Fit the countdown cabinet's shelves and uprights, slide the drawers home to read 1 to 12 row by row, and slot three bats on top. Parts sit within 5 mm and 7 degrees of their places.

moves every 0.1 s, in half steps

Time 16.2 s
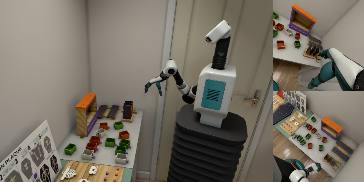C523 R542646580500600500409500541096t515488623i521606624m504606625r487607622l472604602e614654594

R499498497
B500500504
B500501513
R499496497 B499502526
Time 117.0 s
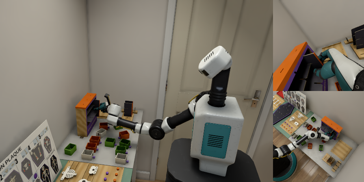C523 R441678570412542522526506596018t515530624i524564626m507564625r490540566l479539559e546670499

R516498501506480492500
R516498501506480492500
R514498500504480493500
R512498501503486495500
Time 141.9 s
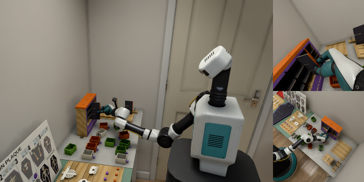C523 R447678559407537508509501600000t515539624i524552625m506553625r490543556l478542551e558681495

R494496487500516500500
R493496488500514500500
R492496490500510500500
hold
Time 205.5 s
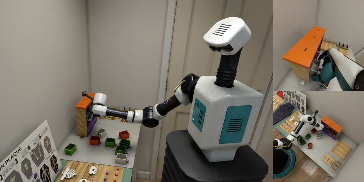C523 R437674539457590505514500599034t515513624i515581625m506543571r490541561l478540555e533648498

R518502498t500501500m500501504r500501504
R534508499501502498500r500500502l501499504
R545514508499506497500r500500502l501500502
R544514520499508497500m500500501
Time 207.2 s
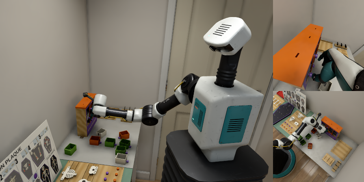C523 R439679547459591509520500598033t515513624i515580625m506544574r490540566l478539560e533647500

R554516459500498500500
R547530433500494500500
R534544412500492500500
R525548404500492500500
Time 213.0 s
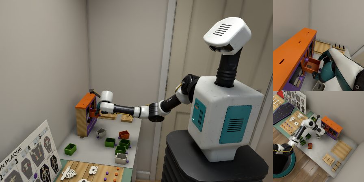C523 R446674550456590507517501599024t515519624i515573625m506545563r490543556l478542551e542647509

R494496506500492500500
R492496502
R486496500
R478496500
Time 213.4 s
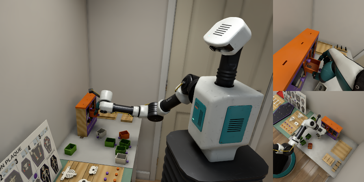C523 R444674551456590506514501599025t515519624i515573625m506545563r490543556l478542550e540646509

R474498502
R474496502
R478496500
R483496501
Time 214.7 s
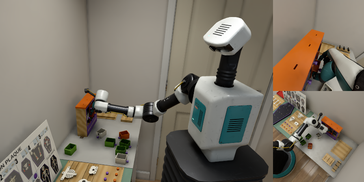C523 R438674552456590506514500599027t515518624i515574625m506545563r490543556l478542550e533645505

Rt500495500i500505500
Rt500494500i500507500m500499505r500498504l501498504
Rt500497500i501505500m500499506r500499503l500499503
Rm500500507r500498507l501498506
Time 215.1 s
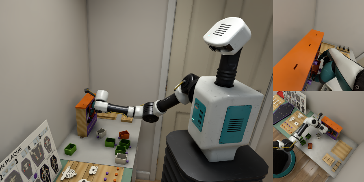C523 R438674552456590506514500599035t515512624i515581625m506544568r490542559l478540553e533645505

R506496499i500499500m500500506r500500504l500499502
R523502498501500498500i500499500m500500505r500499503l501498503
R542510499499502497500r500500502l501499503
R549516516499506497500m500500502r500500502
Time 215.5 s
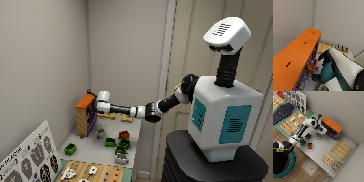C523 R442676552457590506515500599034t515513624i515580625m506544573r490541563l479538558e537646507

R543518533499508497500r500500502
R516514537501508498500r500500502
R488508528500506500500l500501501
R468500515500504500500r500499501
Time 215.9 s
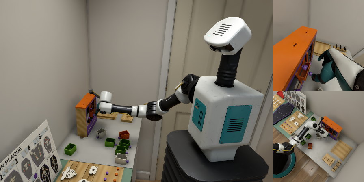C523 R444679559458591508520500598034t515513624i515580625m506544574r490541565l479539559e538645509

R466498508
R477496502
hold
hold
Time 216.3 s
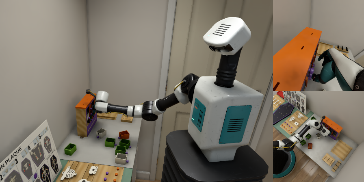C523 R440679560459591508520500598034t514513624i515580625m506544574r490540566l479539560e532643506

Rt501501500
R501496498
hold
R512496496
R534496492
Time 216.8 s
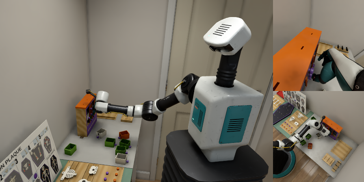C523 R440679560459591508520500598033t514513624i515580625m506544574r490540566l479539560e533643506

R554502476502498501500t501501500i500499500
R566512450503494502500
R569522425503492502500
R566528412503492502500
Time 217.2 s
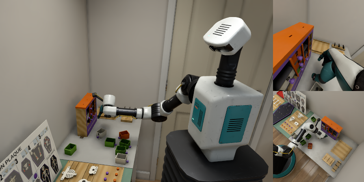C523 R452682552457590509518498598032t515514624i515579625m506544574r490540566l479539560e548649511

R563532405502492504500
R560534405502494504500
R560534405501496506500
R559532407500498507500
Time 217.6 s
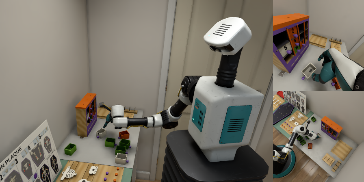C523 R464688534454589509514497599032t515514624i515579625m506544574r490540566l479539560e563657506

R559532407499500509500
R557532410498502511500
R549528422497502508500
R538520439498502506500
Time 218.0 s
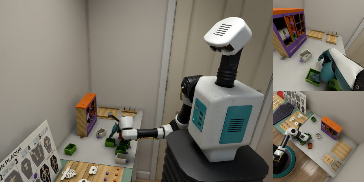C523 R476695517449586508515499599032t515514624i515579625m506544574r490540566l479539560e576664492

R523510462498502503500
hold
R501500496
hold
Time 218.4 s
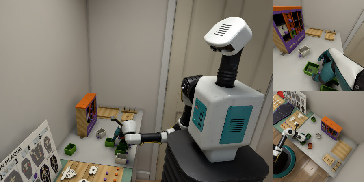C523 R479696513448585508516500599032t515514624i515579625m506544574r490540566l479539560e579666488

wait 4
R499498497
hold
hold
R499514497
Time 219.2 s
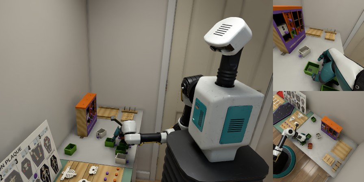C523 R478696512448585508516500599032t515514624i515579625m506544574r490540566l479539560e579666488

R499530497
R499540497
R499534497
R501522496
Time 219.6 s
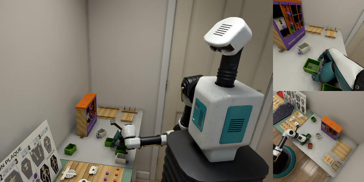C523 R478704512448585508516500599032t515514624i515579625m506544574r490540566l479539560e579666486

hold
hold
hold
Rt500505500i500495500
hold
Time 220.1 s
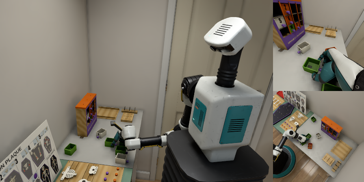C523 R478704512448585508516500599029t515516624i515577625m506544574r490540566l479539560e579666485

Ri500495500
Rt500504500i500495500
Rt500503500
Rt500509499i500491499m500500498r500501498l500500498
Rt501515497i502485497m500500497r500500497
Rt501516497m500500497l501500497
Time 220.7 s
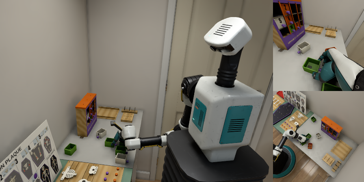C523 R478704512448585508516500599024t515519624i515573626m507544572r490540564l478539558e579666485

R498486499t501517497i502483496m500500497r500500497
R498464499m500500497r500500497l501501498
R499440502m500500497l501500498
R497424508m500500497r500500497l500500498
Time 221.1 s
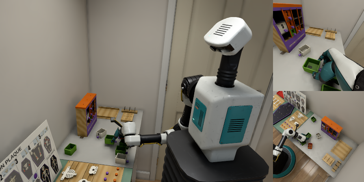C523 R478697512448585508516500599024t515519624i515573625m507544568r490540561l479540555e579666487

R491424528500498500500
R480436559501496498500m500500497r500501497l500500498
R474454586502496497500
R470464600502498497500m500500497r500501498l500501498
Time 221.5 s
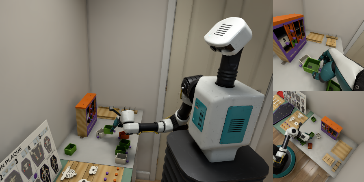C523 R474686525449586507513499599024t515519624i515573625m507544565r490541558l479540553e575660503

R470468603
R470468603501502498500
R470468603501506498500m500501499r500501499l500501499
R470470603500508500500
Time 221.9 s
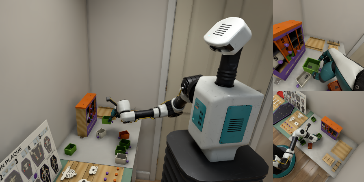C523 R468681546450586509515499599024t515519624i515573625m507544563r490542557l478541552e569646522

R470470603501508503500
R470470603501510503500r499501499
R467470598501512506500
R462472590501512506500
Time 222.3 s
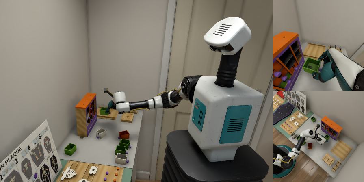C523 R461675566448585512522500598024t515519624i515573625m507545563r490542556l478542551e563636530

R459480569501510506500
R457488539
R467494514
R481496500
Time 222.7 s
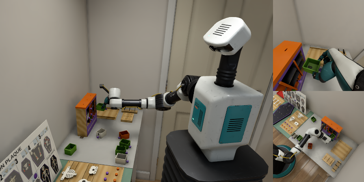C523 R454674574447584514525500597024t515519624i515573625m507545563r490543556l478542551e553638526

hold
hold
hold
hold
hold
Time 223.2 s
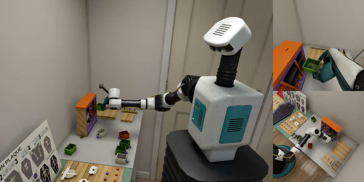C523 R453674574447584514525500597024t515519624i515573625m507545563r490543556l478542551e552638524

R497496498501500503500
R493498500502500504500
R490498501
R491498499
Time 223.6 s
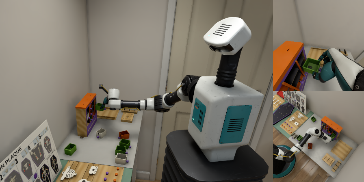C523 R452674574446583515525500597024t515519624i515573625m507545563r490543556l478542551e551639523

R492494494
R493496493
R494496494499498502500
R497496498499492502500
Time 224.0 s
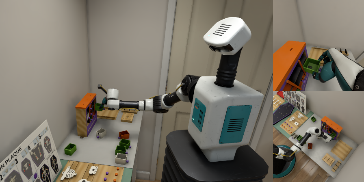C523 R450674574445583514524500597024t515519624i515573625m507545563r490543556l478542551e549640522

R499494504502488501500
R500496507502484501500
R497496508500484500500
R494496508500486500500
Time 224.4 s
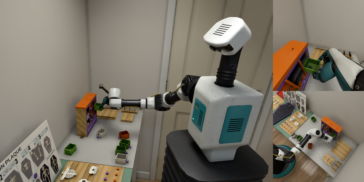C523 R449674575444582508514500599024t515519624i515573625m507545563r490543556l478542551e551638525

R493496507500492500500
R491498503
R486496500
R479496498
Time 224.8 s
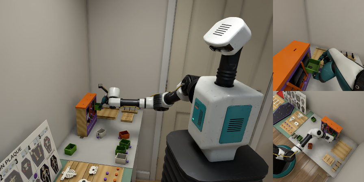C523 R447674576444582507512500599024t515519624i515573625m507545563r490543556l478542551e550637524

R478496500
R480496501
R483496501
R486496500
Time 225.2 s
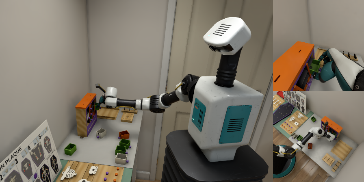C523 R442674577444582507512500599024t515519624i515573625m507545563r490543556l478542551e544638520

R491496499
R497496498
hold
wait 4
R506494499
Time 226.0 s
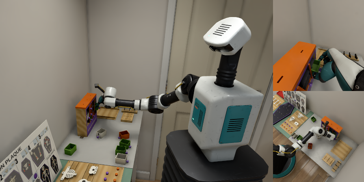C523 R441674577444582507512500599024t515519624i515573625m507545563r490543556l478542551e542639519

hold
hold
hold
Rt500513498i501488498
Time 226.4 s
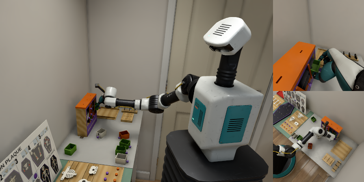C523 R442674577444582507512500599024t515519624i515573625m507545563r490543556l478542551e542638519

Rt500504499i500496499
Rt500499500i500501500
Rt500497500i500503500
Rt500495500i500505500
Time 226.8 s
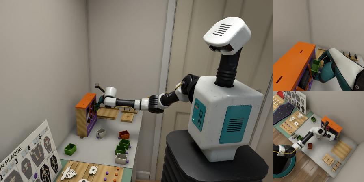C523 R442674577444582507512500599028t515517624i515576625m507545563r490543556l478542551e542638519

Rt500494500i500506500m500499505r500500503l500499501
Rt500496500m500499506r500499504l501498505
Rt500499500m500500506r500498507l500499504
R504498498m500500506r500499504l500499503
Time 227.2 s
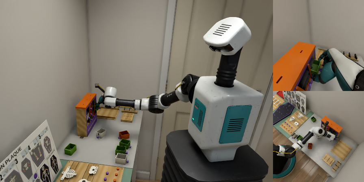C523 R442674577444582507512500599035t515513624i515581625m507544569r490541561l478540555e542638519

R519502496499502497500m500500505r500500504l500500502
R535508497499504494500m500499504r500500502
R546512506500506493500r500500502l501500502
R544516520499508494500r500500502
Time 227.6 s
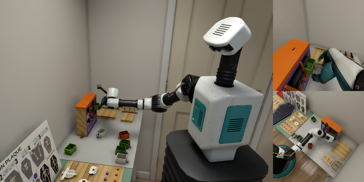C523 R448676578447584509515500599034t515513624i515581625m507543574r490541564l478540557e547638522

R530514532499510497500r500500502l501500502
R507512536500510500500
R485506526r500499501
R471500512l500499501
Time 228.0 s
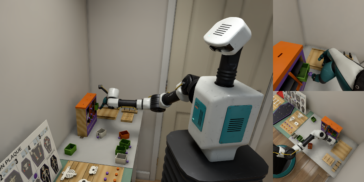C523 R449679584448585511520500598034t515513624i515581625m507543574r490540566l479540559e545638521

R466496501i500499500
R468496501
R483496501
R494496498
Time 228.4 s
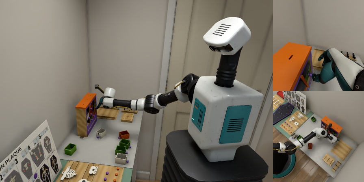C523 R443679585448585511520500598033t514513624i515580625m507543574r490540566l478539560e536637516

Rt501500500
hold
Rt502500500
R515496496t501501500i500499500
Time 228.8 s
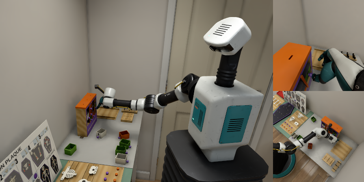C523 R443679585448585511520500598033t514513624i515580625m507543574r490540566l478539560e535637516

R535496490
R541494470498492496500t501502500
R530494436494478491500t500501500
R511492407491464489500
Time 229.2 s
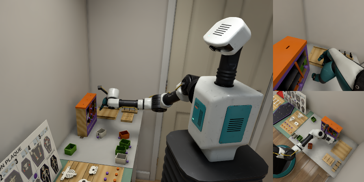C523 R450679577450586505512501599032t515514624i515579625m507543574r490540566l478539560e547638522

R498494391490458486500
R488494384492454487500
R483496384492452487500
R483496384492450490500
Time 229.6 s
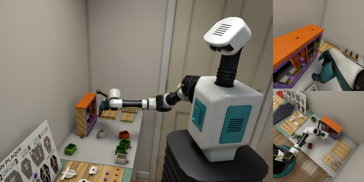C523 R448679554459590486482507598032t515514624i515579625m507543574r490540566l478539560e553639525

R483496384492450490500
R486496383493450493500
R486494383494450494500
R481498384498448496500
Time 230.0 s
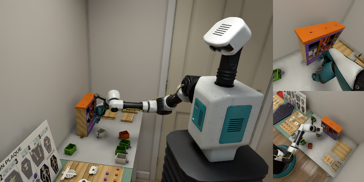C523 R446678531471591471451512586032t515514624i515579625m507543574r490540566l478539560e554642522

R474502387498446499500
R464512392499444502500
R451522400498444503500
R436534415501448506500
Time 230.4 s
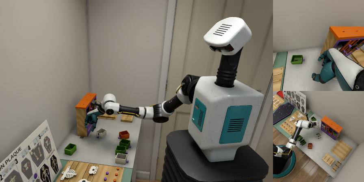C523 R439682510483591461422512562032t515514624i515579625m507543574r490540566l478539560e548649511

R425542431502452508500
R422548448502458511500
R421550464504462512500
R428546474506470513500
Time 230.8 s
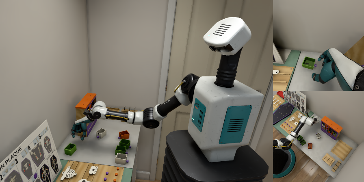C523 R423692500488590459407505537032t515514624i515579625m507543574r490540566l478539560e533649497

R444536482507478512500
R466522490504488508500
R487508498502494504500
hold
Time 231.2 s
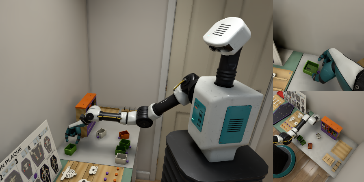C523 R417697498488591459404500529032t515514624i515579625m507543574r490540566l478539560e524645491

hold
R503494499
hold
hold
R502512497
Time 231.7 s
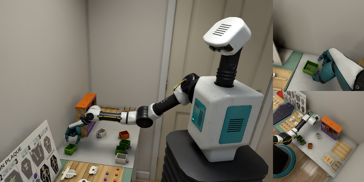C523 R417697498488591460404500529032t515514624i515579625m507543574r490540566l478539560e524645491

R502526497
R503536495
R502530497
R502520497
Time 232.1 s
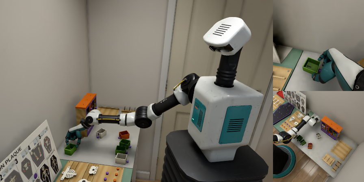C523 R417704498488591460404500529032t515514624i515579625m507543574r490540566l478539560e522644489

Rt500505500i500495500
hold
Ri500495500
Rt500504500i500495500
Ri501494499r500500499
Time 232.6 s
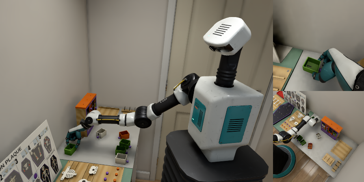C523 R416704498488591460404500529026t515518624i515575626m507543574r490540566l478539560e522644488

Rt501510498i502489498m500500497r500500497l501501498
R504492498t501516497i502484497
R504472498i501486497m500500497r500500497l501501497
R504448501500502500500t501517497i501484497m500500497r500500497l501500497
